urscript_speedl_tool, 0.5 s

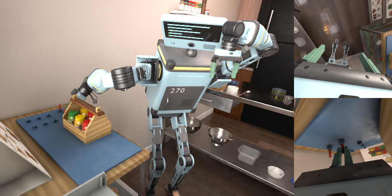R -412 473 1012, -65 71 -28, 39 0 -92, 9. L 377 197 910, 0 100 0, -96 0 -26, 110. Base. Camera 529, 3 35 94, 100 -8 0

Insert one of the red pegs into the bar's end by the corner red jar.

speedl(in_tool([-0.026, -0.001, -0.043, 0.00, 0.07, 0.06]), a=5) # right
rq_move(255) # right
speedl(in_tool([0.000, 0.000, 0.000, 0.00, 0.00, 0.00]), a=5) # left
rq_move(0) # left
set_base([0.000, 0.000, 0.000])
